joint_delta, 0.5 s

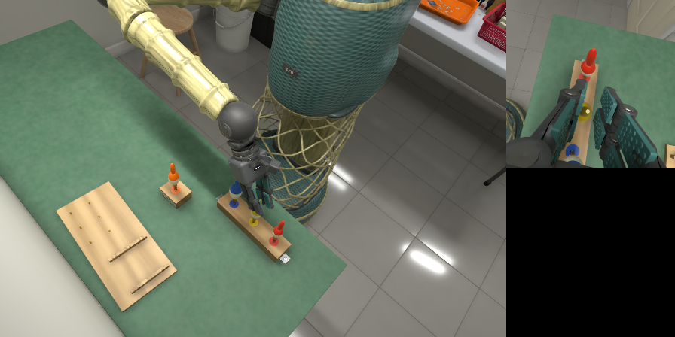R joints 105 18 80 109 -83 -50 9, 620 247 969, 7 51 -86, 99 -14 0, 21. Torso joints 571. Base. Camera 1005 439 1735, -48 -30 -82, -67 73 13

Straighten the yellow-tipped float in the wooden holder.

R513501505501516495499500 T501 B500500500
